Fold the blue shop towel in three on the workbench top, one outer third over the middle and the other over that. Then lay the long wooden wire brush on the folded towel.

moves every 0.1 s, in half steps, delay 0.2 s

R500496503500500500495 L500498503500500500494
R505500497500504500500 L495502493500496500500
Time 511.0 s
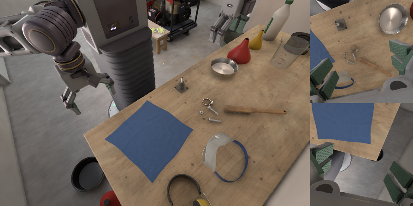C553 R442595327500600500421500439112e346553351 L561580385500600501579500562112e571542483

R517504486500508500488 L485508477502488501485
R531510476500514500500 L474518457502478501500
R539516467500522500487 L469526441503468503487
R548522459500530500500 L462532431502456504500
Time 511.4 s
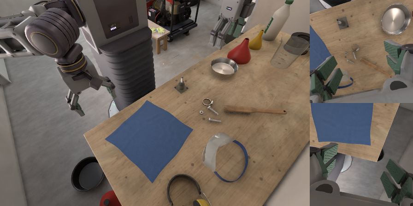C553 R445596325500600501418500443099e348552350 L559582382499600501575500566097e570542481

R554524452498536499484 L458536427502448504485
R559526450498542499500e569488478 L456540428503444505500
R561530450498548499485e572488480 L458542429502442507487
R561530450498550499500 L461540432499440507500
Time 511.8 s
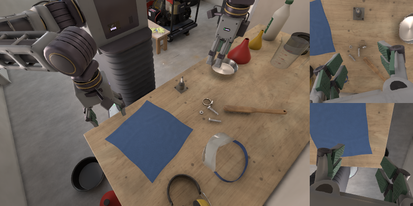C553 R455601315500600501407500463076e358550346 L551589366496600503549499587074e565543466

R559532453498550499486 L463542436499440507488
R556534453498550499500 L466544439499440507500
R555538455498550499486 L466548439498440506488e462522446
R553540456498550499500 L467550440496440507500
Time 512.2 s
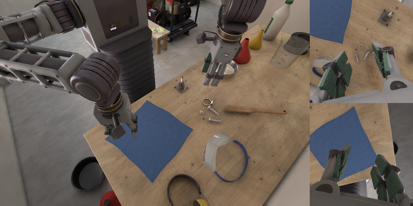C553 R468609303500600501400500499054e373549342 L543599351490599502507499600054e557547452

R553544456497550500492 L466552442496440507492
R553552456497550500500 L467560443495440506500
R553560456498550499500 L469568444495440506500
R548566459498546499500 L470578446495442506500
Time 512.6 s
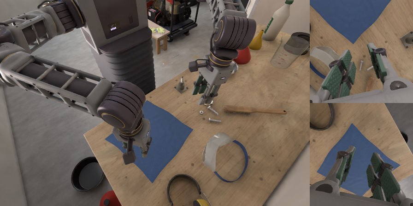C553 R479619293499600501406499535038e388552340 L535611337486599496464499593038e550552443

R541568467498538499500 L473588448493444505500
R531564476498526499500 L477586459495456503500
R523556483498514499500 L484580473496474502500
R513544490 L490564484497488500500
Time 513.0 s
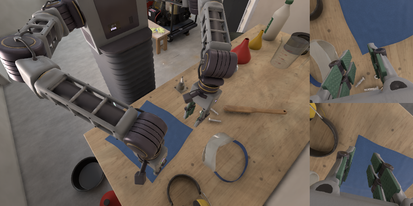C553 R489633284499600501421499562038e404559340 L529629325486598487429499571038e543561435

R508534497e532524509 L495550493
R504520501e526516507 L497530500
R500506503e516510506
hold
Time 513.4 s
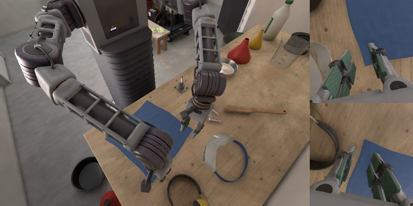C553 R492643281500600501424499565038e412565341 L527642321486598485424499565038e538569431

L502494504
hold
hold
hold
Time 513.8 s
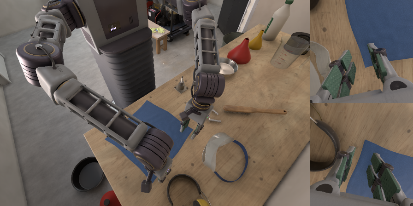C553 R492644281500600501424500564038e412566341 L527643321487598485424500565038e537570431

hold
R499494507 L499494507
R498492509 L499492510
hold
L500496506
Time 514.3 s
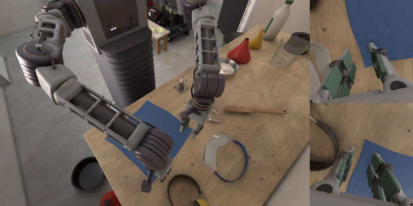C553 R492644281500600501423500564038e412566341 L527643321486598485424500565038e537570431

hold
hold
R499502502 L497504503
R496512499 L496514502
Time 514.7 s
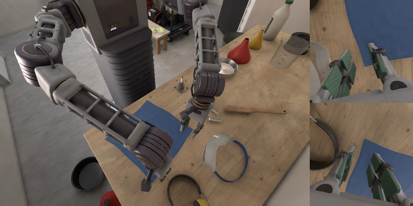C553 R492643282500600501424500564038e412565341 L527642322487598485424500565038e538570431

R496522499 L494524500
R496528502 L496528502
R497526503 L499526504
R497520503 L500520506
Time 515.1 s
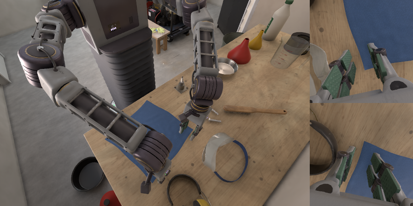C553 R491647281500600501424500564038e412567341 L526646321486598485424499565038e537572430

R500510503 L499510504
L499502504
hold
hold
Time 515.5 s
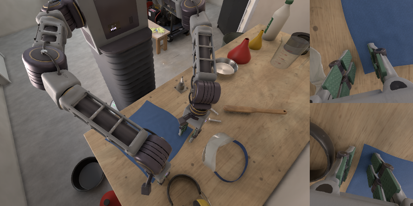C553 R491652280500600501424500564038e413569341 L526651321486598485424500565038e536574430

hold
R499500504
R499504504 L500502506
R499506504 L499506504
R499508504
hold
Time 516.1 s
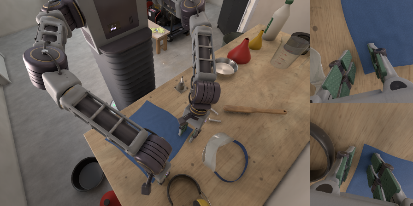C553 R491652280500600500424500564038e413570341 L526651321486598485424500565038e536575430

hold
R496506507500502500493 L499504507498500499492
R494504510498502499485 L496504507498500499484
R492502509500500497500 L495502509
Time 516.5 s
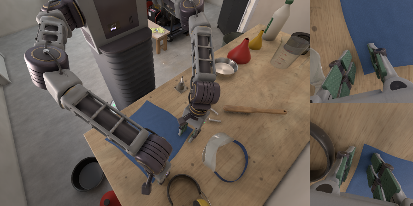C553 R491652281499600500424499564038e414570342 L526651321486598485424499565038e535575429

R493502508500500497491 L494504510499500502492
R492504509 L494504510
R492502509500500500492 L495502509500500500492
R491504511 L492504509
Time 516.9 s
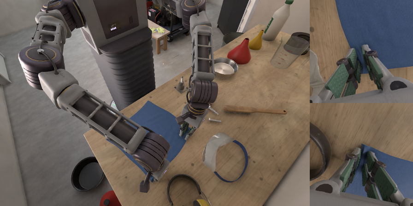C553 R489652282500600500424500565015e411569341 L525651322486598485424500565014e537574430

R492502509 L492502509
L495502509
R496502505
hold
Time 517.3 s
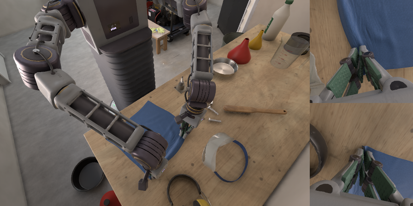C553 R488652283499600500424500565005e409568340 L523651323487598485424500565005e538574431

R497502503501500498495 L499502504499500502495
hold
hold
R497502503
L498502506
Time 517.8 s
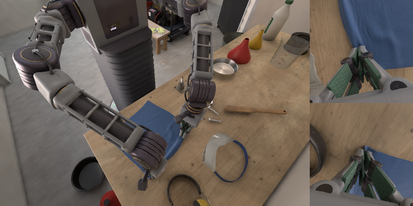C553 R488652283500600500424500565003e408568340 L523651323487598484424500565002e538574431

R495496506 L496498507
R491490508 L494490510
R491478508 L492478509
R492466509 L494468510
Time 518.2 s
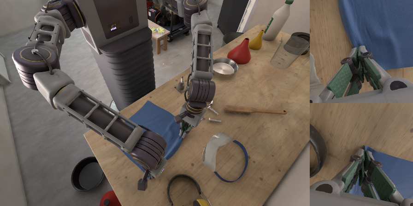C553 R488652283500600500424500565002e408568340 L523651324486598484424500565002e539573432

R490460512 L491462513e503480500
R487464515 L487464515e500478500
R491478511 L491476511
R495492506
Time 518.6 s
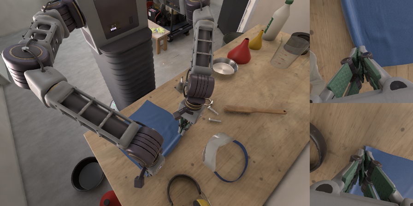C553 R486647285500600500424500565002e404565339 L521647325486598484424500565002e541570433

hold
hold
hold
hold
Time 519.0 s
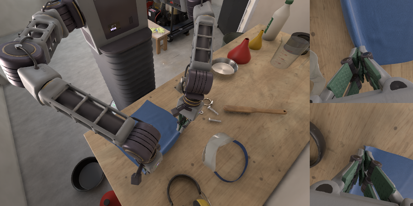C553 R485644286500600501424500565002e401564339 L520644326486598484424500565002e542567434

R488482514 L488482514
R474470525 L475468526
R456464539e449470498 L458464540
R443470551500502500500e435474499 L446470551500502500500
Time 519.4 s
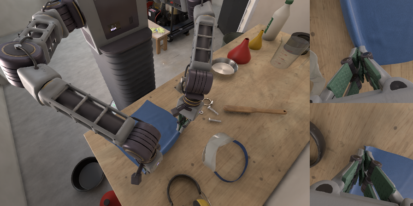C553 R484644286500600500424500565002e400563339 L519643327486598484424499565002e543566434

R436486559 L436490559
R434510559 L436512559
R441530550 L446532551
R454544542 L458542540500502500500
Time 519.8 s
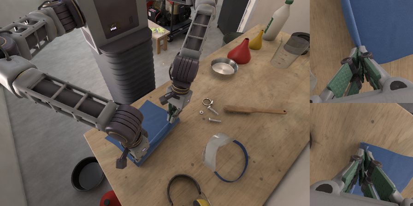C553 R473639296501600500424501565002e384557339 L509638336487598484424500565002e548559439

R470544529 L471544528
R480536520500502503510 L483534520500500500510
R490518512 L491518513
R492504509500500500520 L494506510500500500520
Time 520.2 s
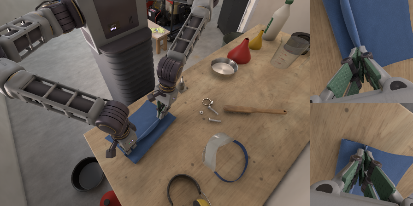C553 R463647305500600500424500565002e373560340 L499646345487598484425500566002e550561441

R493498508 L494500510
R492500509500500500506 L491500511500500500506
R487500515 L488500514
R482498518 L482500518500500500503
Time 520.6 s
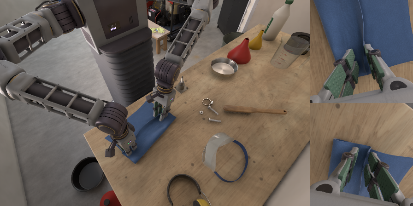C553 R461650306500600500425500566024e371561340 L497650347487598484425500566024e550561441

R477496520 L479496521
R475492523500500500505e479494506 L478492523500500500503
R472482526 L475482526504500498500
R470472529500500500504 L470474529508500494503
